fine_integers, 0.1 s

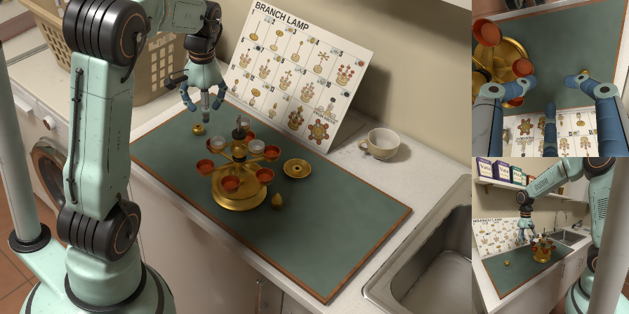R 383 130 195, -1 0 -100, 64 77 -1, 46, tips 0 -31 147, 27 15 147, -27 16 147. Base. Camera -315 -627 1014, 53 49 -69, 68 -73 0
38250,13004,19476,-10731,-29474,80,4584,0,-3059,14687,2651,1525,14661,-2721,1605,14666,0,0,0

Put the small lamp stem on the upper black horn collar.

40281,16268,15676,-9968,-29784,-41,4567,0,-3059,14692,2645,1511,14666,-2703,1604,14662,-5,13,2
